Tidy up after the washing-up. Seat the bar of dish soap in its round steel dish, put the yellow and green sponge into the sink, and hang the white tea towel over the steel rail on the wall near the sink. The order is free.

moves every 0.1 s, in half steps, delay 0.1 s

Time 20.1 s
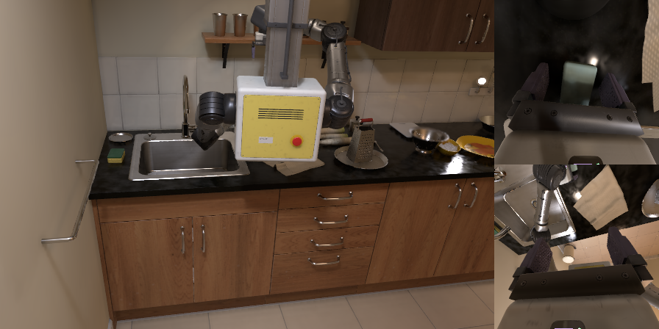C527 R529594723500600500600500505094e599562683 L525707745542591507518500402085e464676673

hold
L500500500500500500460
L500500500500500500460
L500500500500500500460
hold
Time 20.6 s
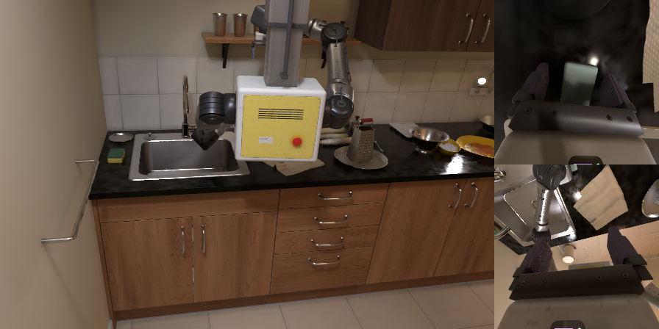C527 R529594723500600500600500505094e599562683 L525707746542591508518500402082e464676673

hold
L500500500500500500460
L500500500500500500460
L500500500500500500460
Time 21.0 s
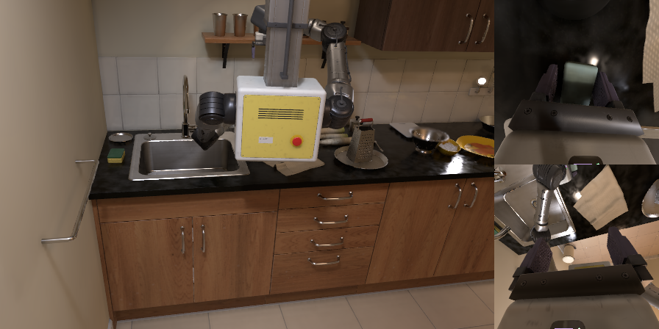C527 R529594723500600500600500505094e599562683 L525707746542591508518500402048e464676673

L500500500500500500460
L500500500500500500490
L500496500500500500490
L498472498500498500490
L492444493
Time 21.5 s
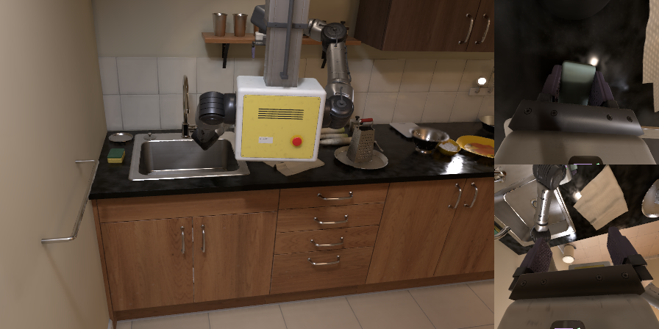C527 R529594723500600500600500505094e599562683 L525706745541591508518500402047e463675673

L475432476500492502500
L455438455498484502500
L438462434498478502500
L429486425498474502500
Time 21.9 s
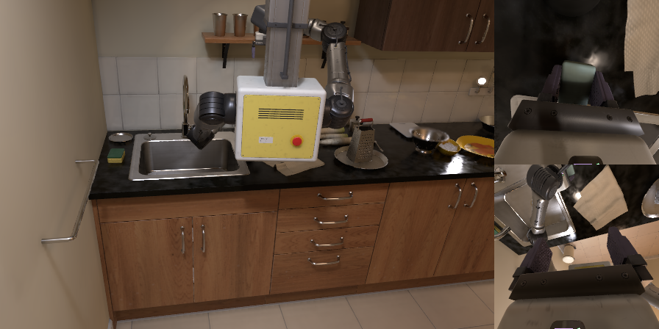C527 R529594723500600500600500505094e599562683 L517692737539591512528500404047e453677669

L427500421498472502500
L427504421498472502500e435534426
L427504421498472502500
L425504421498472502500
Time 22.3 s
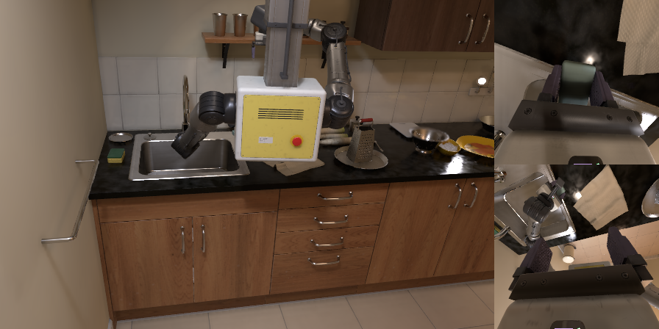C527 R529594723500600500600500505094e599562683 L501692720535592519548500412047e438684653

L423502423500472500500
L423502423500472500500
L421504427500470500500
L416504432498470500500
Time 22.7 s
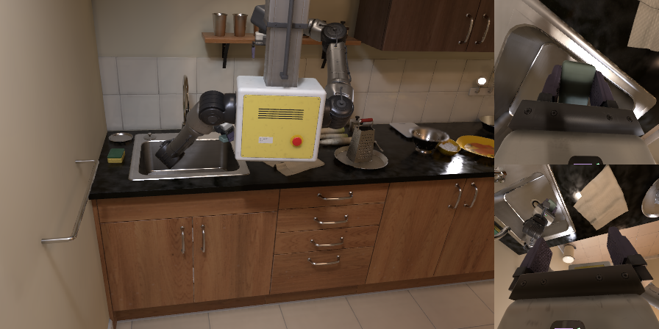C527 R529594723500600500600500505094e599562683 L486692705531592525563501422047e423685635

L410502442498468500500e440486406
L403502450500468500500e444480406
L398502461500468500500
L395502475498466500500
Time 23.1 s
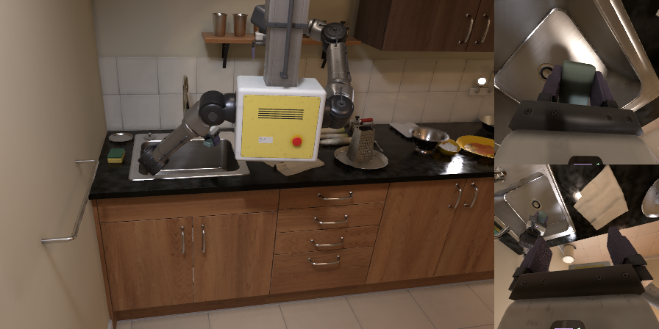C527 R529594723500600500600500505094e599562683 L466693693524592532580500439047e410680615

L392500491498466500500
L392500501498468500500
L391500513498470502500e478474467
L392500523498470502500e487484485
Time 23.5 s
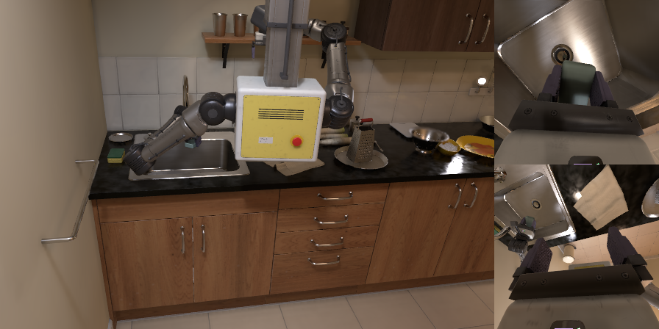C527 R529594723500600500600500505094e599562683 L443693692516592535592499461047e403673604

L396500531498470502500
L397500537498472502500
L397498539498472502500
L397498541500472502500
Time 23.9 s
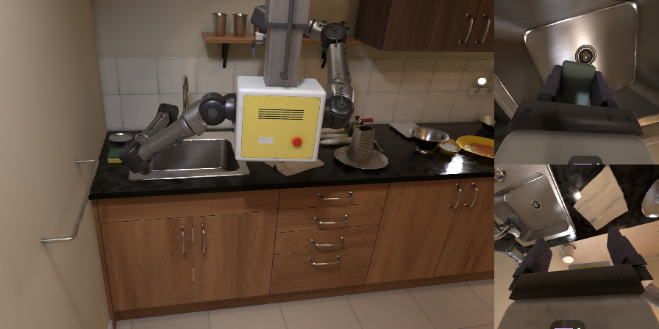C527 R529594723500600500600500505094e599562683 L418693700507593536599499484047e400670605

L397498541500472502500
L399500540500472502500
L399500542502472502500
L399500542502472502500
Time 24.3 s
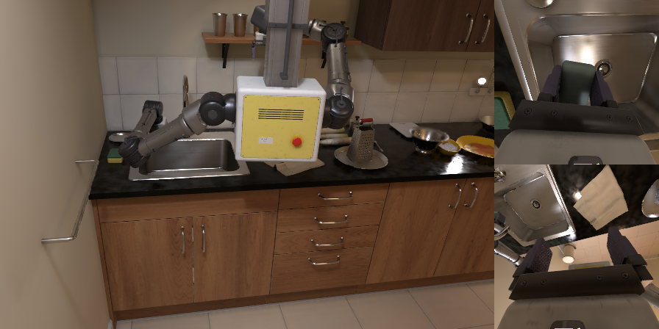C527 R529594723500600500600500505094e599562683 L398693708500593537600499503047e399667612

L399498540502472502500
L397498541502472502500
L399500542504474502500
L401500542504474502500
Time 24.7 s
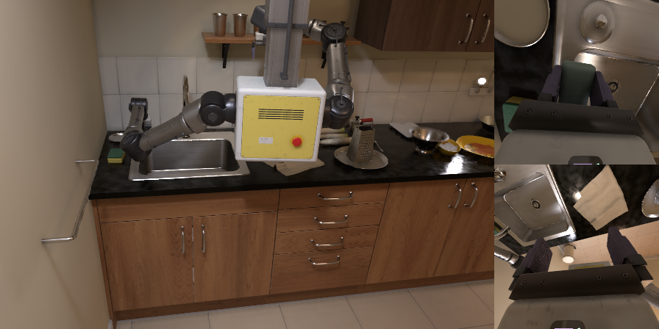C527 R529594723500600500600500505094e599562683 L376693716491592537597500523047e399664623

L403500540504474502500
L409498538504474502500
L428498531504480502500
L448498525504486502500
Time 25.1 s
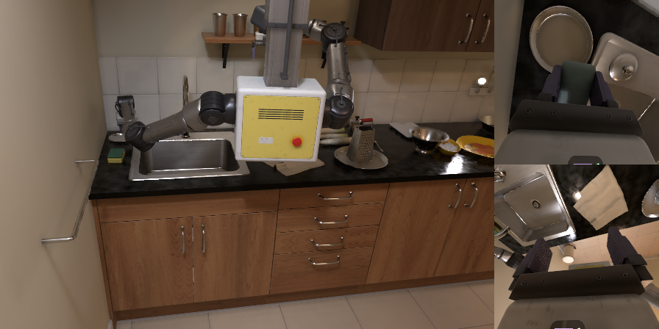C527 R529594723500600500600500505094e599562683 L354693725483591538591499542047e402659637

L473500514502492502500
hold
L500500502
hold
